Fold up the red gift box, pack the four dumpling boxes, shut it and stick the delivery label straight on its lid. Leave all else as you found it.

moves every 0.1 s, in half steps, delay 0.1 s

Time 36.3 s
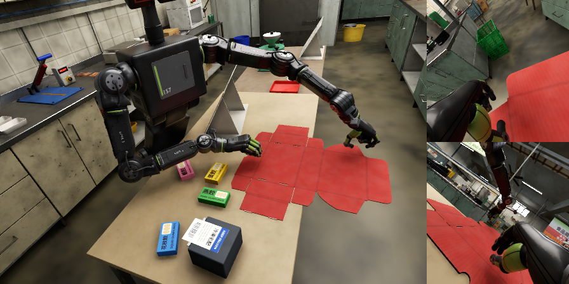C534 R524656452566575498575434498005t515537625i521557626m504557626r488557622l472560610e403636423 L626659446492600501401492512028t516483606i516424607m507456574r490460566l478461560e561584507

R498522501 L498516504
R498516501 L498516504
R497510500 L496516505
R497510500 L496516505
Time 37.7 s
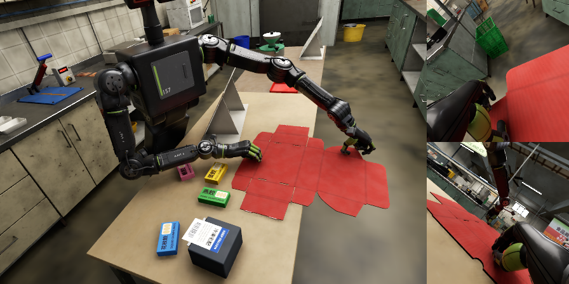C534 R524663453567575498575433498000t515546621i521558626m504557626r488557622l472560610e402639430 L626669448492600501401492512028t516483606i516424607m507456574r490460566l478461560e559589504

Rt500475506 L500500500
Rt500474505
Rt500472505
Rt500471505
Rt500470505
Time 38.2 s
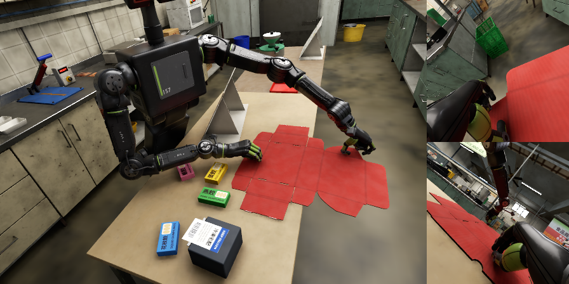C534 R524663453567574498574433498000t515544622i521557626m504557626r488557622l472560610e402639430 L626669448492600500401492512028t516483606i516424607m507456574r490460566l478461560e559589504

Rt500469505
Rt500467505 L496498501
R496522498t500466505 L487498503
Rt500466504 L480498507
R496526498t501465504 L477498510e509488526
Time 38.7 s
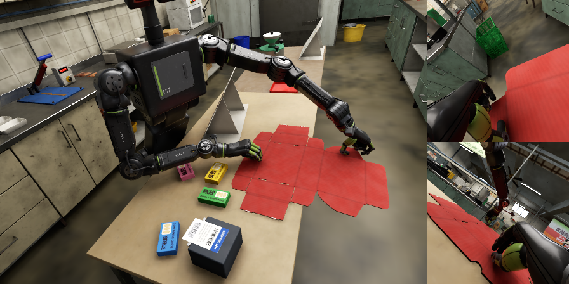C534 R525662453567574499574433498000t515542623i521557626m504557626r488557622l472560610e402639430 L624669449492600500401492512027t516482606i516424607m507456574r490460566l478461560e559589505

R496528498t501464503 L482492509501502502500t499500500
L490478503501502504500
Rt501465504 L496466501502502509500
R494526499t501465504 L497458502501504512500
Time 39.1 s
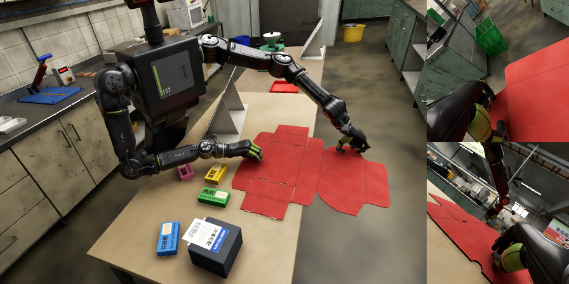C534 R525662453567574499574433498000t515542622i521557626m504557626r488557622l472560610e402639430 L621667450490600501401490512027t516482606i516424607m507456574r490460566l478461560e561586510

L497450502501504512500t501500500
Rt501465504 L495440504503504513500
Rt501464505 L489428506503506513500
Rt501463505 L486414508503506510500
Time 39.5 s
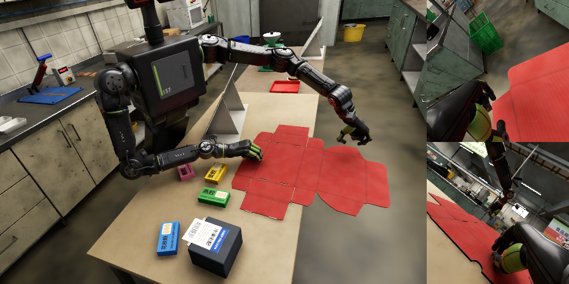C534 R525662453567574499574433498000t516542622i521557626m504557626r488557622l472560610e402639430 L620657451482598503403482515027t516482606i516424607m507456574r490460566l478461560e563582513

L481406512502508509500e511452534
Rt501463504 L475402514500508507500
L469404519501508504500
L460406520501508502500
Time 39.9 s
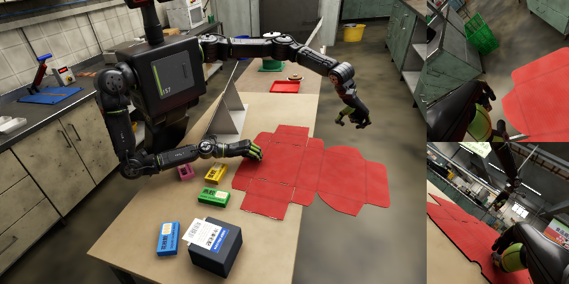C534 R525662453567574499574433498001t515541623i521557626m504557626r488557622l472560610e402639430 L615635454476597505405476521027t517482606i516424607m507456574r490460566l478461560e565572521

L457408523502508499500
L455408524500510497500
Rt502463504 L451414525499510498500
L442420529499508498500
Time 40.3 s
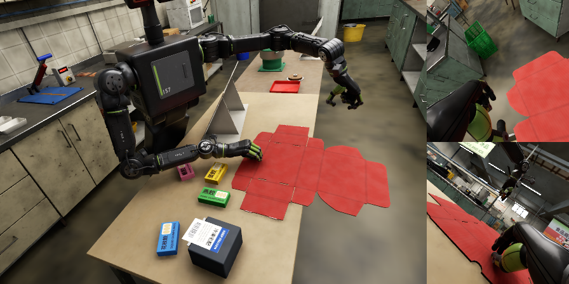C534 R525662453567574499574433498001t515541623i521557626m504557626r488557622l472560610e402639431 L606616459478597506406477527027t517482606i516424607m507456574r490460566l478461560e565565532

L437424533500508497500
L434426533500508497500e486476548
L448444524499506498500
L476472511
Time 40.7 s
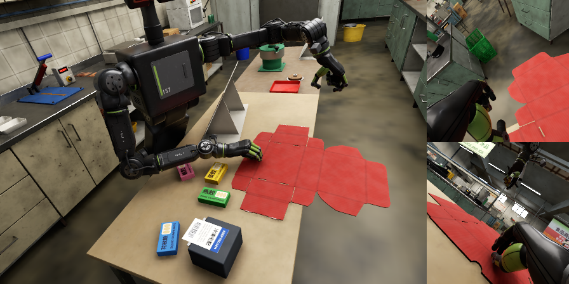C534 R525662453567574498574433498001t515541623i521557626m504557626r488557622l472560610e402639430 L593600466481598506408480533027t517482606i516424607m507456574r490460566l478461560e563560543

hold
hold
hold
Rt503463504
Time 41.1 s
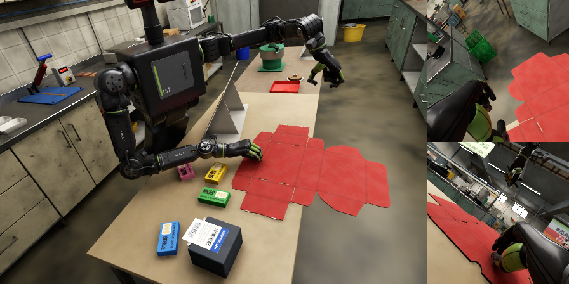C534 R525662453567574498574433498001t515541623i521557626m504557626r488557622l472560610e402639430 L591598467481598506408480534027t517482606i516424607m507456574r490460566l478461560e562559545

hold
L498500497
Rt503464503
hold
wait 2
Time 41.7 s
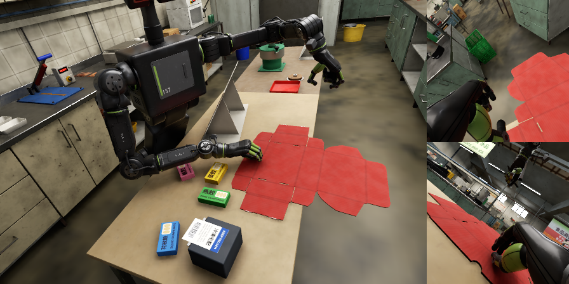C534 R525662453567574498574433498001t516541623i521557626m504557626r488557622l472560610e402639430 L591598467481598506408480533027t517482606i516424607m507456574r490460566l478461560e562560545

L519532495498510497500
Rt502463505 L540568490496518495500
L548584491495520494500
L547582489494522492500
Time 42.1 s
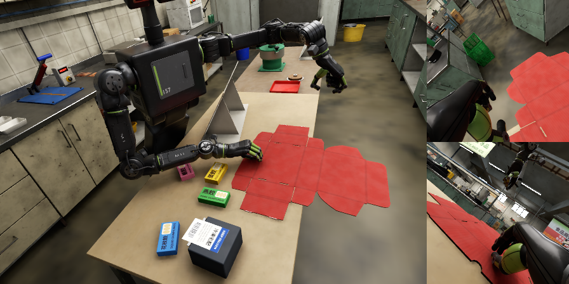C534 R525662453567574498574433498001t516541622i521557626m504557626r488557622l472560610e402639430 L594603466483598507409481538027t517482606i516424607m507456574r490460566l478461560e562562546

L547582489494522492500
L547584489495522494500
L548584491494520492500
L547582489494520492500e504520479
